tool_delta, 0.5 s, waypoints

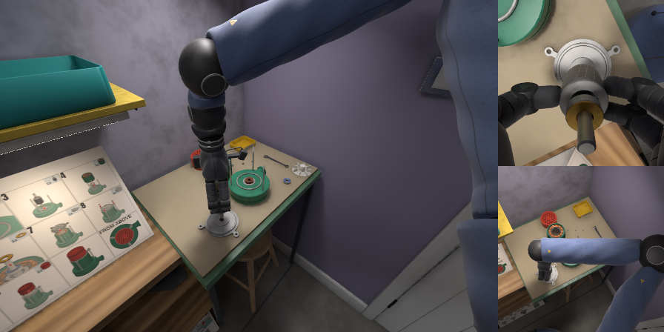R -87 412 398, 1 100 0, 19 0 -98, 39, tips 0 -30 159, 15 32 160, -15 32 160. Base. Head -8 36. Camera 534, 0 60 80, 100 0 0

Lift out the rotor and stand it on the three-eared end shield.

R499500504500499500485t500521489i500482492m500481492 B500500500 E500500
